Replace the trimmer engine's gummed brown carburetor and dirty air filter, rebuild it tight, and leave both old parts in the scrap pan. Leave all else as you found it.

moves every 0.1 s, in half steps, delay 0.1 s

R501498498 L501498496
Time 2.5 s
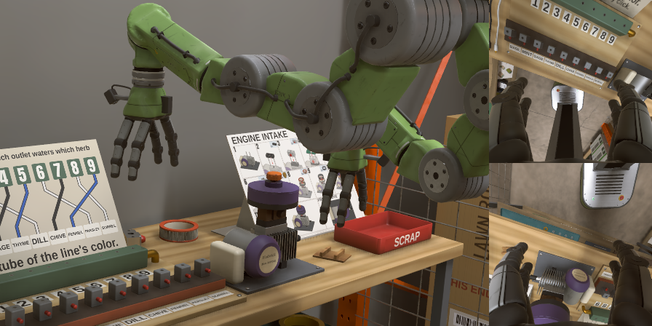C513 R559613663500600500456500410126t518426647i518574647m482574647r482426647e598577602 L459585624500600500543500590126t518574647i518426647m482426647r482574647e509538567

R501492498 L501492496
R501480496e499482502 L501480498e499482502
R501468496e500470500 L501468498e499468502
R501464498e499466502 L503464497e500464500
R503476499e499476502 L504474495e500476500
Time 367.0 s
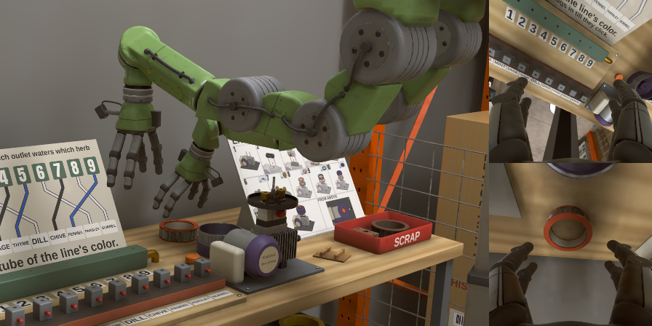C513 R467639752468591525439500421114t519435647i518565647m482565647r482435646e549573689 L450598655500600500531500595126t518574647i518426647m482426647r482574647e508552605

hold
hold
hold
L503500497
hold
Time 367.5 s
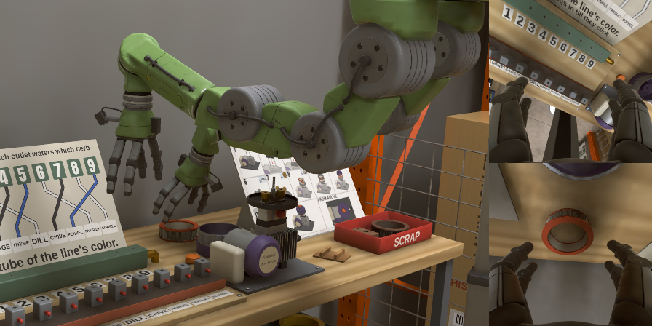C513 R467641752468591525439500421114t519435647i518565647m482565647r482435646e549577689 L450601655500600500531500595126t518574647i518426647m482426647r482574647e508555605

R501504498
R503510499
R503510497
R503504497 L501498496
hold
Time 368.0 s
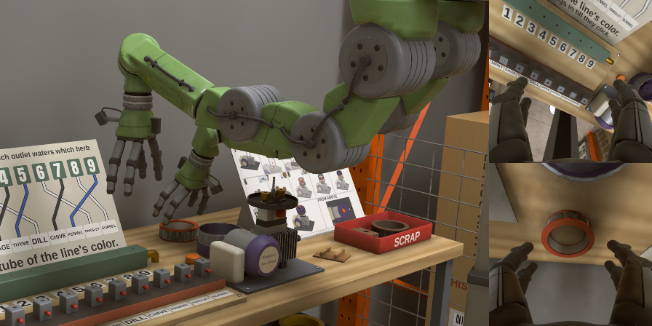C513 R467643752468591525439500421114t519435647i518565647m482565647r482435646e549577689 L450601655500600500531500595126t518574647i518426647m482426647r482574647e508555605

hold
hold
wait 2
R504522501
R504544506
R505550504
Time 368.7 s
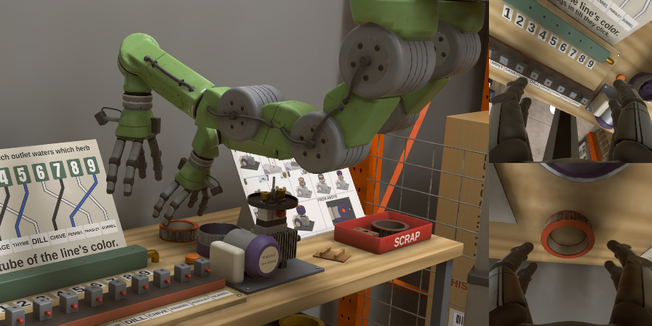C513 R467645752468591525439500421114t519435647i518565647m482565646r482435646e549577690 L450601655500600500531500595126t518574647i518426647m482426647r482574647e508555605

R502538501
R503522497
hold
hold
Rt500503500i500498500m500497500r500503500
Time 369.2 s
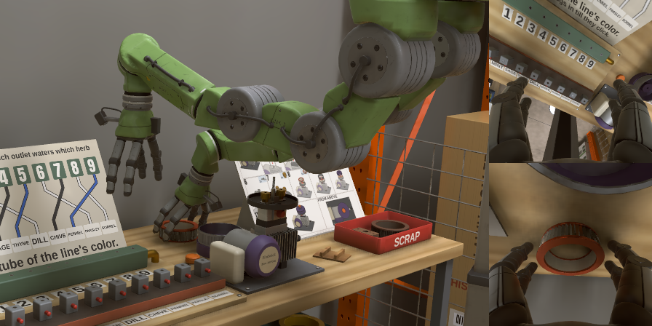C513 R467654753468591525439500421114t519435647i518565647m482565646r482435646e547576692 L450601655500600500531500595126t518574647i518426647m482426647r482574647e508555605

Rt500509500i500493500m500491500r500509500
R501498496t500512500i500489500m500488500r500512500
Ri500489500m500488500r500512500
Rt500506500i500489500m500488500r500512500
Rt500502500i500497500m500499500r500501500
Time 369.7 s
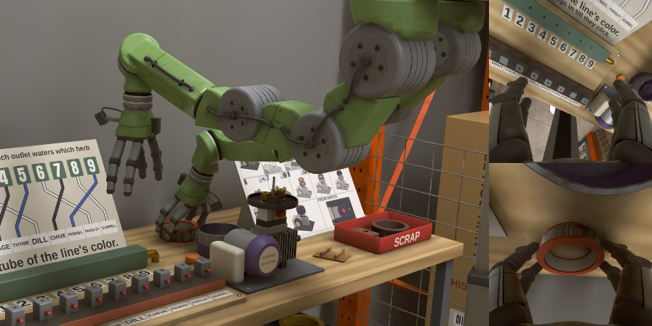C513 R467654753468591525439500421092t519446647i518554647m482554646r482447646e547575692 L450601655500600500531500595126t518574647i518426647m482426647r482574647e508555605

Rt500497501i500495501m500494501r500507501
Rt500502501i500488501m500487501r500514501
Rt500507501i500482500m500481500r500520500
Rm500482500r500521500
hold
hold
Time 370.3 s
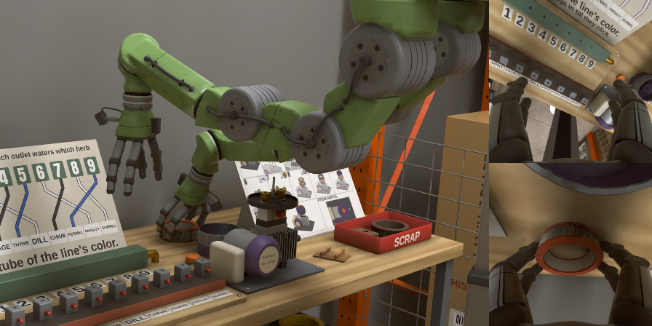C513 R467654753468591525439500421090t519446647i518551647m482550647r482447646e547575692 L450601655500600500531500595126t518574647i518426647m482426647r482574647e508555605

hold
R503496497
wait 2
R503492497 L501494496
R504480495e497480501 L501482496e497484503
R503464497e495460502 L503466497e497466503
R501448496e495448502 L503450497e497452503
R504440495e498452499 L503444497e495448502
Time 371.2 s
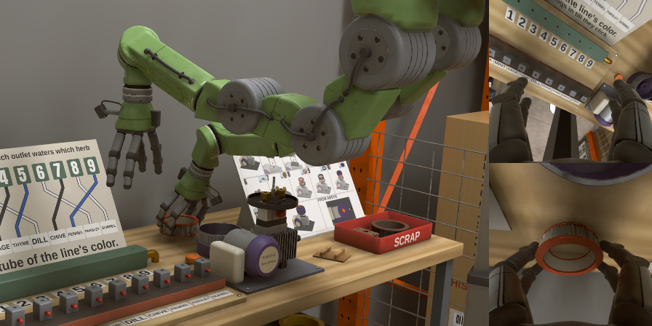C513 R467648753468591525439500421090t519446647i518551647m482550647r482447646e547570691 L450595655500600500531500595126t518574647i518426647m482426647r482574647e508549605

R504442495e497450501 L501444496e495448502
R503446497e497446503 L501448496e495450502
R503450497e494446504 L501454496e497452503
R501450496e495446502 L501454496e497452503
R503458497e494444504 L501460496e497456501
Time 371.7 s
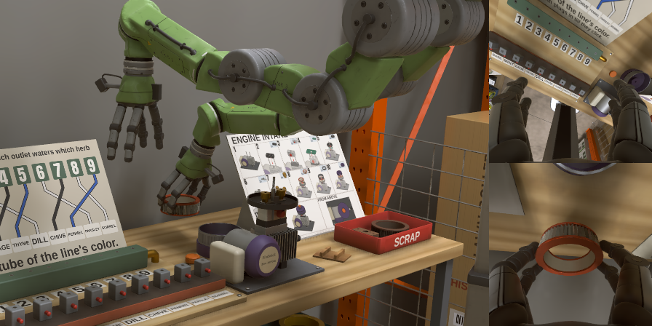C513 R467635753468591525439500421090t519446647i518551647m482550647r482447646e548561691 L450583655500600500531500595126t518574647i518426647m482426647r482574647e507539605

R503470497e492450505 L501472496e497468501
hold
hold
R501498496
hold
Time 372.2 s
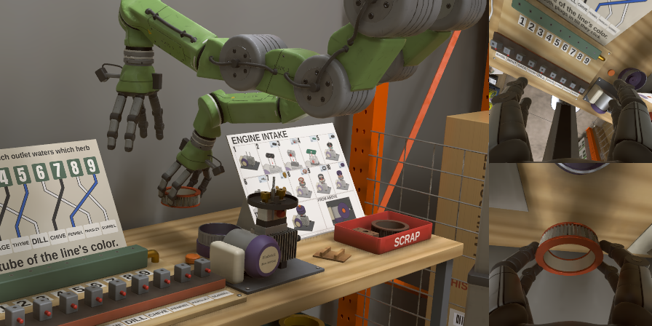C513 R468631753468591525439500421090t519446647i518551647m482550647r482447646e547553692 L450578655500600500531500595126t518574647i518426647m482426647r482574647e508533605

L503496497
R504484495500498500500
R507462492499490497500
R516436485499478496500
R529416472499464491500
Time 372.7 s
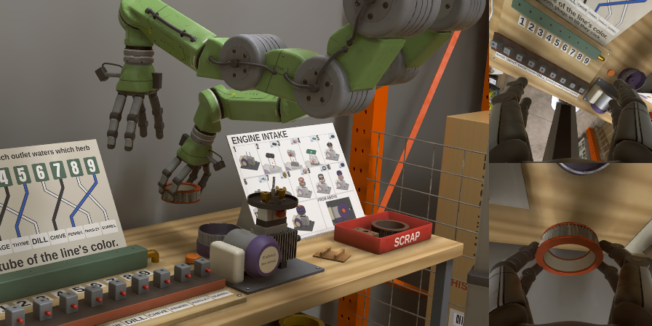C513 R468625752468592522445501417090t519446647i518551647m482550647r482447646e549555690 L450578655500600500531500595126t518574647i518426647m482426647r482574647e508533605

R545410459497456490500
R556414446497450490500
R566426437496448492500
R569436432496448492500
R573444429496448494500
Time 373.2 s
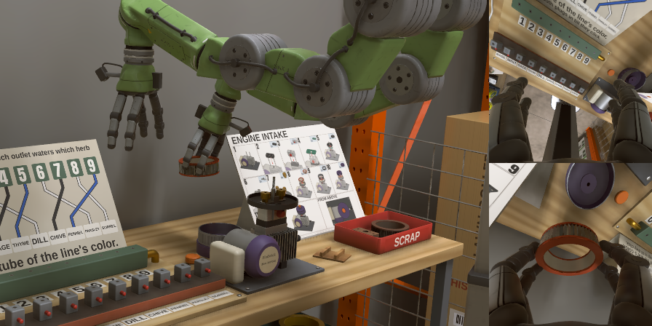C513 R481606740467594509479503402090t519446647i518551647m482550647r482447646e558560686 L450578655500600500531500595126t518574647i518426647m482426647r482574647e508533605

R574452425495446496500
R577460424494446498500
R579466422494446500500 L501498496
R580470420494446500500
R581474419495446502500
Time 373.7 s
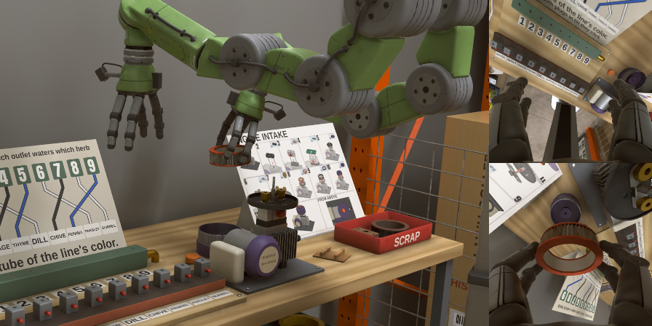C513 R502595719468594490530500405090t519446647i518551647m482550647r482447646e575564675 L450578655500600500531500595126t518574647i518426647m482426647r482574647e507533605

R582482419494448504500
R582492419494450506500
R576500425494456506500
R558514440495466507500
R538520459497478503500
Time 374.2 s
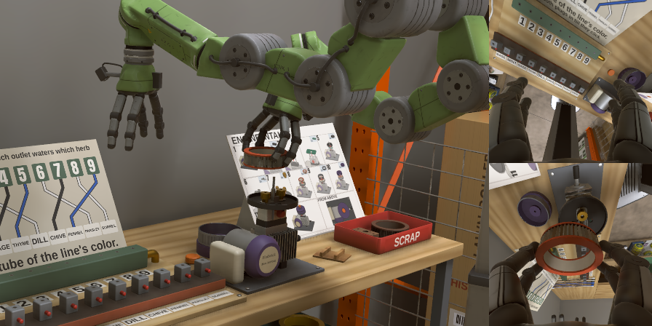C513 R520593702469592476562501422090t519446647i518551647m482550647r482447646e587564665 L450578655500600500531500595126t518574647i518426647m482426647r482574647e507532605

R520516480
R507506492498496499500
hold
hold
hold
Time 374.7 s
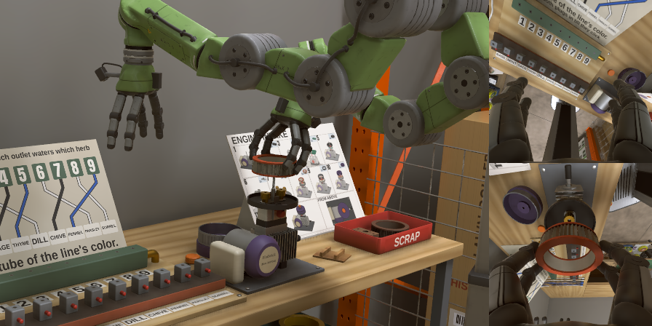C513 R523596698470591473567500426090t519446647i518551647m482550647r482447646e591565661 L450578655500600500531500595126t518574647i518426647m482426647r482574647e507533605

hold
hold
hold
hold
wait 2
R501500498
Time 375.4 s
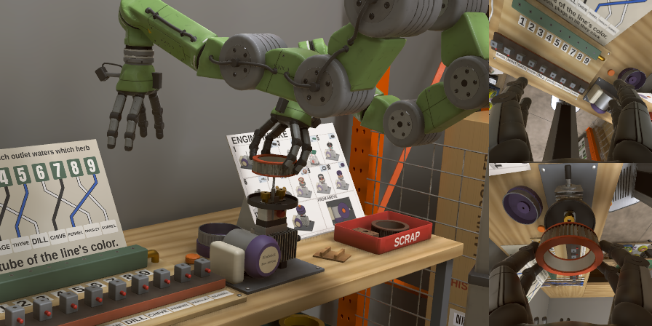C513 R523596698470591473567500426090t519446647i518551647m482550647r482447646e591564661 L450578655500600500531500595126t518574647i518426647m482426647r482574647e507533605

hold
hold
R503524497
R503550497
R503562497
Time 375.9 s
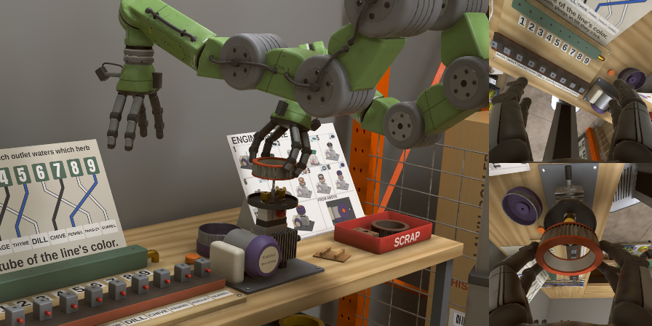C513 R523601698470591473567500426090t519446647i518551647m482550647r482447646e592567660 L450578655500600500531500595126t518574647i518426647m482426647r482574647e507533605

R503558499e507520492
R501550498e507512492
R501540496t500505500i500488500m500488500r500516500e505510493
R501522496t500502500i500496500m500496500r500505500
R503508497t500499500i500500501m500501500r500499500
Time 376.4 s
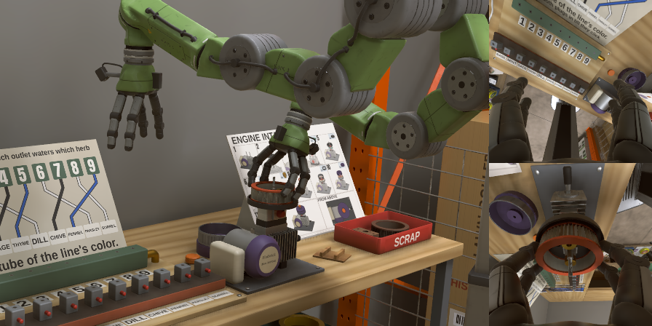C513 R523612698470591472568500426090t519445647i518551647m482551647r482446646e593570659 L450578655500600500531500595126t518574647i518426647m482426647r482574647e507533605

Rt500499500i500501500m500501500r500499500
Rt500498500i500502500m500502500r500499500
Rt500498500i500504500m500503500r500499500
Rt500495500i500508501m500507500r500495500
Rt500495500i500511501m500508500r500494501
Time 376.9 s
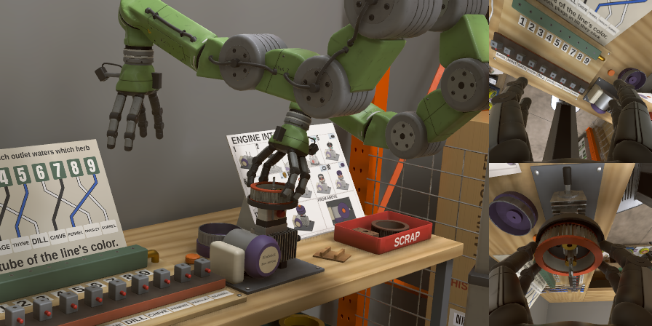C513 R523612698471591472567499426095t519441647i518552646m482555647r482442646e593570659 L450578655500600500531500595126t518574647i518426647m482426647r482574647e507533605

Rt500497500i500513501
Rt500500499i500508499r500499500
Ri500501500
Ri500498500
Rt500502500i500498500
hold
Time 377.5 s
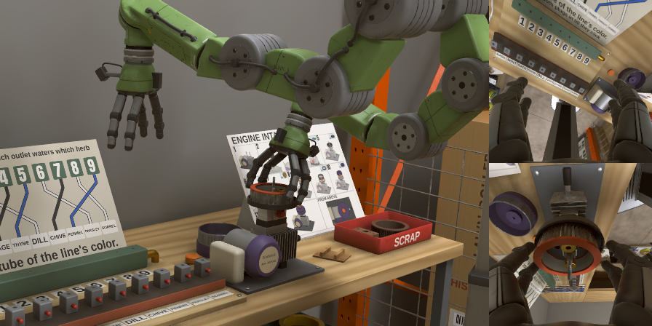C513 R524613698470591473567500426108t519438646i518562647m482560647r482439647e593571659 L450578655500600500531500595126t518574647i518426647m482426647r482574647e507533605

hold
R501476498
R498454499500502500500t500502501
R480448503499510496500
R457460508498522489500t500496500i500503500m500504500r500497500
R429474521495542479500t500493500i500506500m500507500r500494500
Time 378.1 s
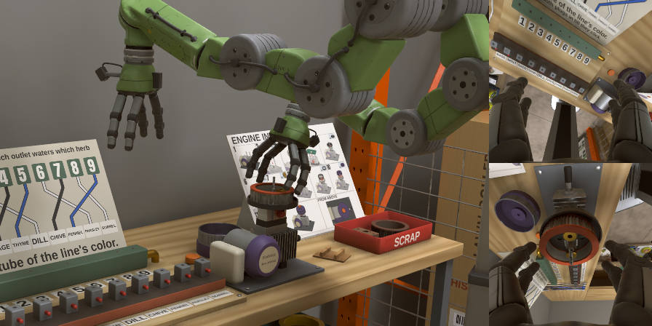C513 R522606698470592474565500424105t519440647i518561647m482560647r482439647e592569660 L450578655500600500531500595126t518574647i518426647m482426647r482574647e507533605

R410488536495558473500r500495500
R411504553496568471500
R422518563498572471500
R441536570501574473500
R455550571504574476500
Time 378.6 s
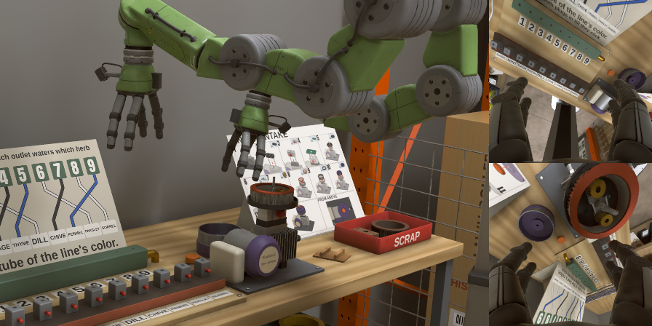C513 R502605709481596481520485403119t519433647i518567647m482567647r482433646e572564673 L450578655500600500531500595126t518574647i518426647m482426647r482574647e507533605

R472570564506576477500
R482584555508576479500
R492596540509576480500
R495598526512572483500
R498584510510558489500
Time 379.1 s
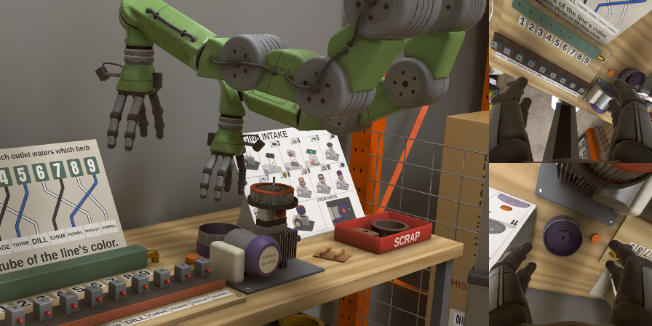C513 R494624725495600493453491412119t519433647i518567647m482567647r482433646e559563682 L450578655499600500531500595126t518574647i518426647m482426647r482574647e508533605

R501562503509542493500
R504536499507522498500
R505516498504510499500
hold
R501498498
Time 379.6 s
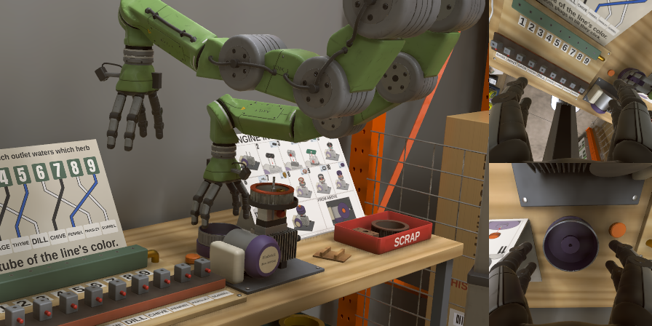C513 R494638727501600500427500431119t519433647i518567647m482567647r482433646e557565682 L450578655500600500531500595126t518574647i518426647m482426647r482574647e508533605

hold
hold
hold
hold
hold
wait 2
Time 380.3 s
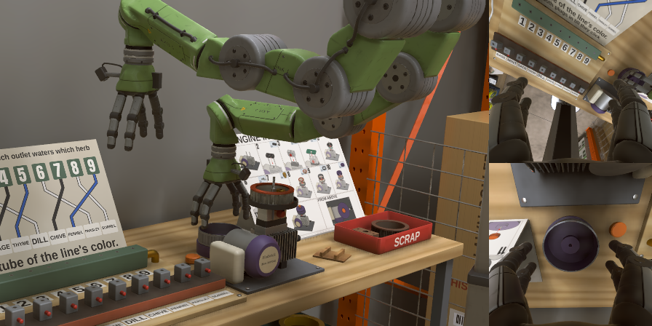C513 R494638727500600500427501431119t519433647i518567647m482567647r482433646e556565682 L450578655500600500531500595126t518574647i518426647m482426647r482574647e507533605

R503496497
hold
hold
hold
R501518496
R501538496
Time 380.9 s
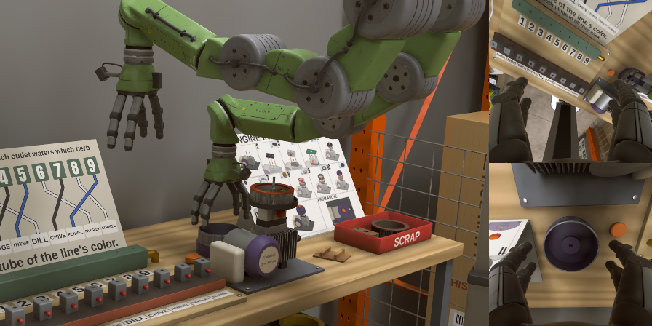C513 R494638727500600500427501431119t519433647i518567647m482567647r482433646e557565682 L450578655500600500531500595126t518574647i518426647m482426647r482574647e507533605

R501544496
R501532498
R501518498
hold
hold
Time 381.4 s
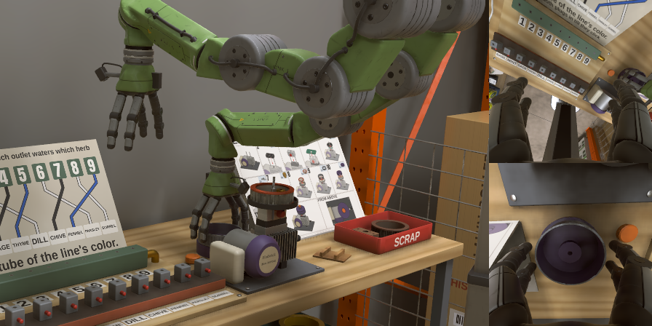C513 R494647727501600500427501431119t519433647i518567647m482567647r482433646e555565683 L450578655500600500531500595126t518574647i518426647m482426647r482574647e508533605

R503496497t500503500i500498500m500498500r500503500
Rt500509500i500492500m500492500r500509500
Rt500512500i500488500m500489500r500512500
Ri500489500m500489500r500512500
Rt500506500i500490500m500490500r500505500
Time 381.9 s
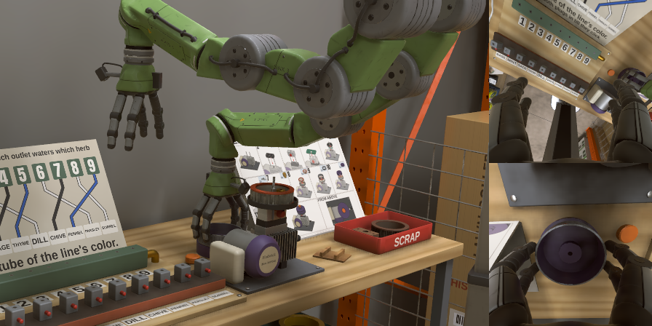C513 R494647727501600500427501431099t519443647i518558647m482558647r482443646e555565683 L450578655500600500531500595126t518574647i518426647m482426647r482574647e507533605

Rt500495500i500497500m500498500
Rt500500501i500491501m500492501r500511501
Rt500507501i500485501m500486501r500519501
Rt500509501i500482501m500482501r500521501
Rt500508501i500482501
hold
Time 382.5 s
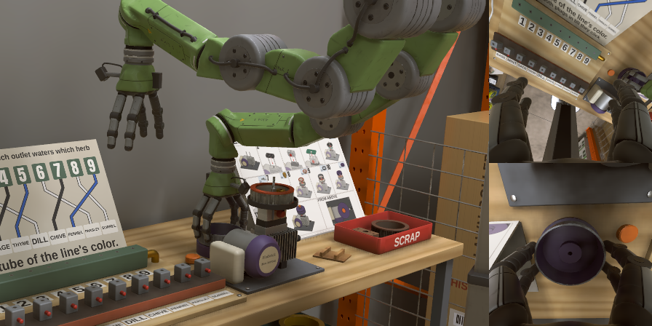C513 R494647727501600500427501431097t519442647i518555647m482555647r482443646e555565683 L450578655500600500531500595126t518574647i518426647m482426647r482574647e508533605

Rr500521501
Rr500520501
R503494497
R503472497
R503446497
R503416497
R505398493
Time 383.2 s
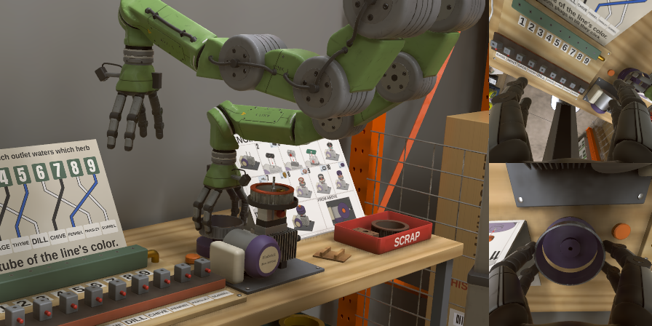C513 R494637727500600500427500431097t519442647i518555647m482555647r482443646e557566681 L450578655500600500531500595126t518574647i518426647m482426647r482574647e507533605

R508388490
R514388484
R520390480
R525392473
R534400464
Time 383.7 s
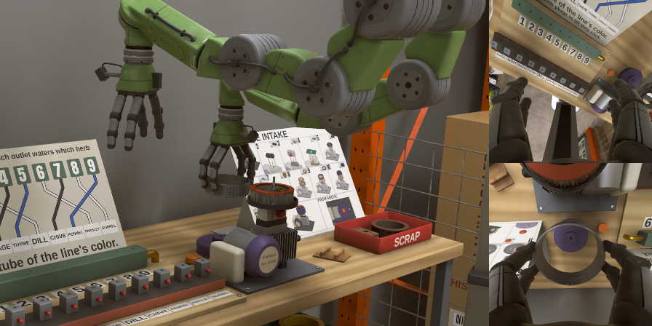C513 R498612724499600501427500431097t519442647i518555647m482555647r482443646e560563679 L450578655500600500531500595126t518574647i518426647m482426647r482574647e507533605

R545408452
R555424441
R565442432
R574470425
R575492423
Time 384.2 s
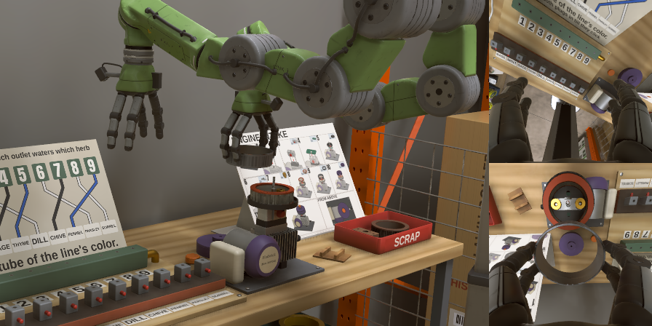C513 R511593710499600501427500432097t519442647i518555647m482555647r482443646e570558671 L450578655500600500531500595126t518574647i518426647m482426647r482574647e507533605

R564512436
R544522456
R523520477
R509510488
hold
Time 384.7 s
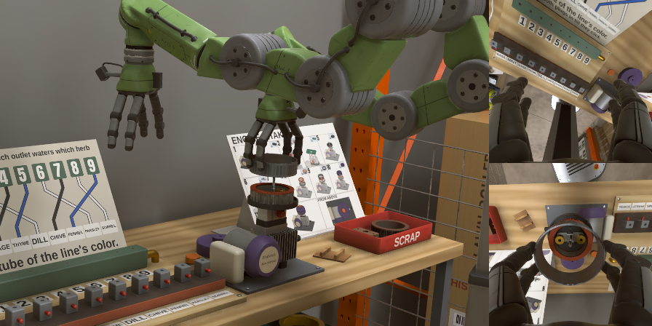C513 R522596699500600501427500431097t519442647i518555647m482555647r482443646e584561661 L450578655500600500531500595126t518574647i518426647m482426647r482574647e507533606

R503500497
hold
hold
hold
hold
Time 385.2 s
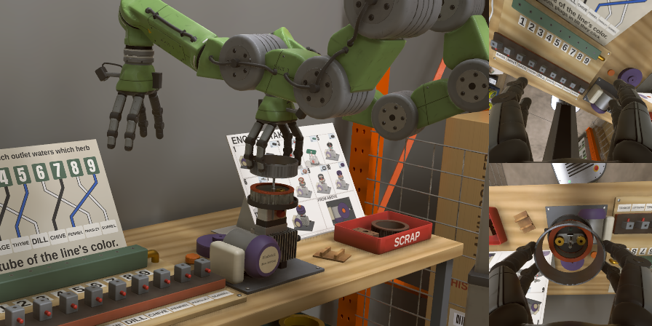C513 R523596699500600500427500431097t519442647i518555647m482555647r482443646e584561661 L450578655500600500531500595126t518574647i518426647m482426647r482574647e507533605

hold
hold
R501498498
R501498498
R501498498
hold
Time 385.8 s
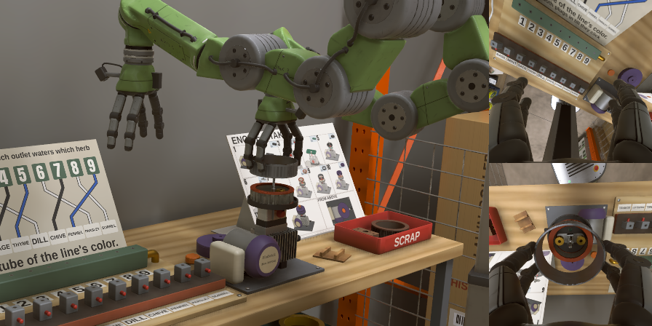C513 R522596699500600500427501431097t519442647i518555647m482555647r482443646e584561661 L450578655500600500531500595126t518574647i518426647m482426647r482574647e507533605

hold
R496512501495500496500
R492524504492500493500
R492530504489500490500
R497526501491500490500e483486513 Le497502501
R500520500e491492507
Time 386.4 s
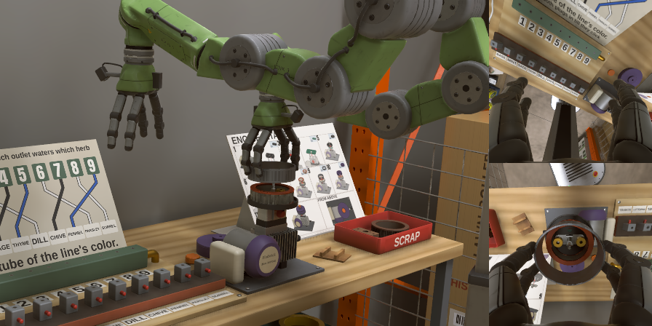C513 R521601699506600494427501431097t519442647i518555647m482555647r482443646e580560664 L450578655500600500531500595126t518574647i518426647m482426647r482574647e507533605

R503514497498500499500e499502502
R507510492e505504498 Le497504501
R510504491501500503500e508500495
R508502490505500504500e514508490
R507506492508500507500e518518485 Le497494501
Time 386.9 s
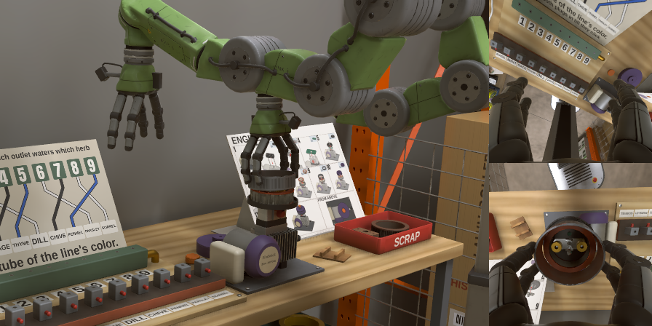C513 R522604699507599493427500431097t519442647i518555647m482555647r482443646e581559663 L450578655500600500531500595126t518574647i518426647m482426647r482574647e507534606

R504508495511500510500e521520484
R503510497511500510500
R505512493
R506514494
R506518496
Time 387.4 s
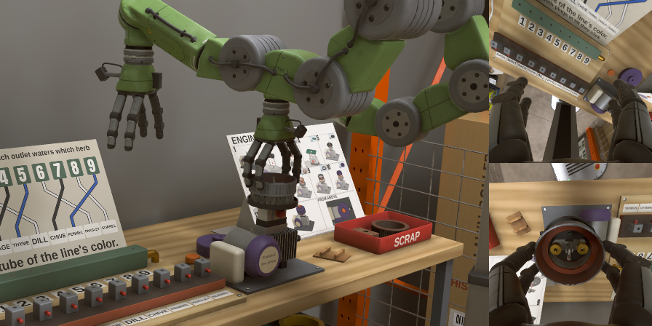C513 R522607698500600500427500431097t519442647i518555647m482555647r482443646e586564659 L450578655500600500531500595126t518574647i518426647m482426647r482574647e507533606

R503518499
R501516498
R501514498
R501510498
R503508499
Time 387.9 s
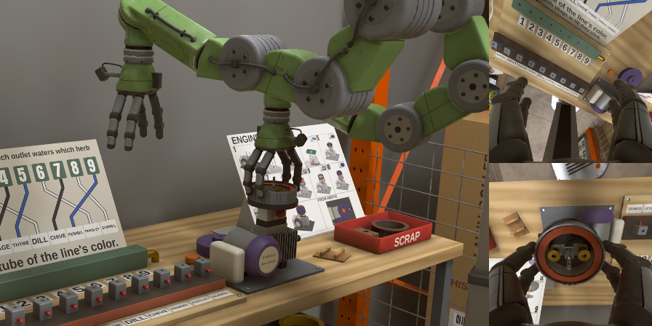C513 R523611698501600500427500431097t519442647i518555647m482555647r482443646e587567659 L450578655500600500531500595126t518574647i518426647m482426647r482574647e507533606

hold
Rt499508501i501483501m501484501r501521501
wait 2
Rt500504501i500492501m500492501r500511501
Rt501500500i500499500m500499500r500500501
R501500498t500499500i500501500m500501500r500499500
Rt500498500i500501500m500501500r500499500
Rt500498500i500502500m500502500r500499500
Rt500498500i500503500m500503500r500498500
Rt500495500i500507500m500507500r500493500
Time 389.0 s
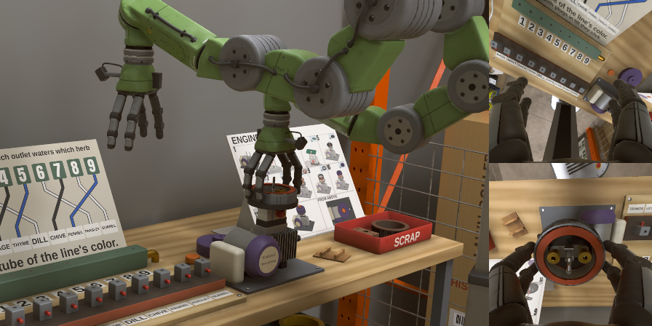C513 R523613698501600500427500431103t519439647i518558647m482558647r482440646e587567659 L450578655500600500531500595126t518574647i518426647m482426647r482574647e507533606

Ri500507500m500507500r500495500
Rt500497499
hold
hold
Rm500501499
hold
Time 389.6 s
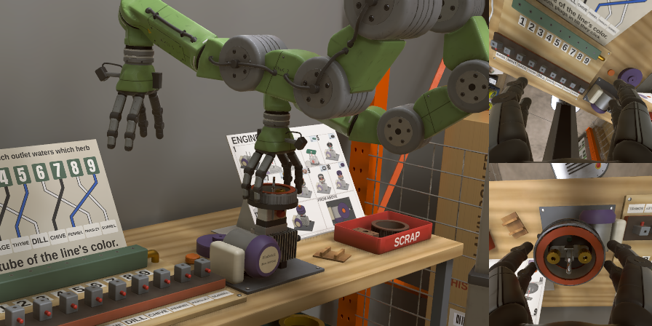C513 R523613698501600500427500431114t519435646i518565647m482565647r482435647e587567659 L450578655500600500531500595126t518574647i518426647m482426647r482574647e507533606

hold
R501474498
R496452499t500498500i500503499m500503500r500497500
R473444505t500495500i500505499m500505500r500495500
R444454514i500505500
R420474533i500503500
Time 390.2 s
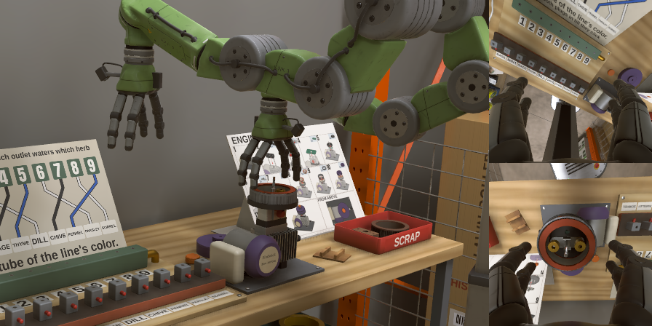C513 R517603699500600500427500431123t519430646i518569646m482570646r482431646e581562662 L451578655499600500531500595126t518574647i518426647m482426647r482574647e507533606

R411498546
R419524560
R433542567
R454560568
R469572568
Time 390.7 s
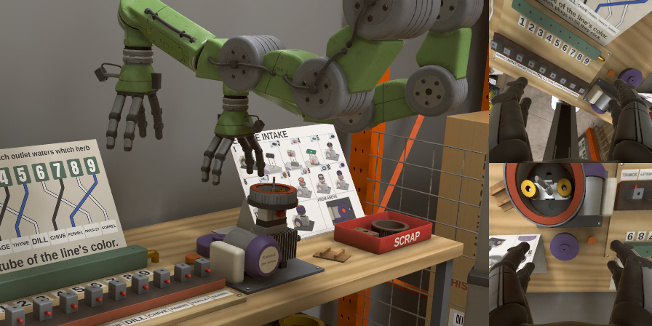C513 R499609713502600499427501431125t519429646i518570647m482570646r482430646e564560672 L450578655500600500531500595126t518574647i518426647m482426647r482574647e507533605

R481586557
R489594549
R493602536
R497602526
R500588513
